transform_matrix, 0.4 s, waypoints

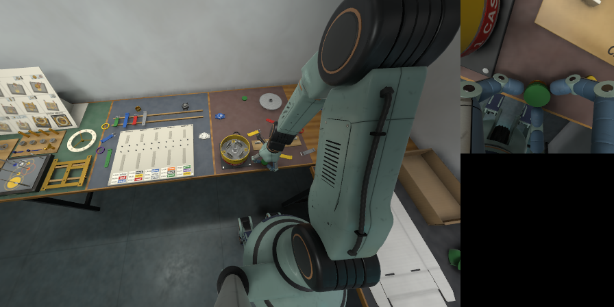R 326 1 811, 1 4 -100, -6 -100 -4, 39, tips 0 -28 132, 24 13 132, -24 14 133. Base. Head -6 63. Camera 35 203 1510, 45 -5 -89, -11 -99 0
matrix: 0.998 -0.060 0.005 0.326 -0.060 -0.997 0.044 0.001 0.003 -0.045 -0.999 0.811; gripper: 0.039; thumb: 0.000 -0.028 0.132; index: 0.024 0.013 0.132; middle: -0.024 0.014 0.133
base: 0.000 0.000 0.000
head: -0.106 1.097

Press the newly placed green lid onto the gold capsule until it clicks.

matrix: 0.998 -0.060 0.009 0.325 -0.060 -0.998 -0.002 -0.001 0.009 0.001 -1.000 0.830; gripper: 0.076; thumb: 0.000 -0.045 0.146; index: 0.040 0.023 0.146; middle: -0.040 0.023 0.147
base: -0.001 0.000 0.000
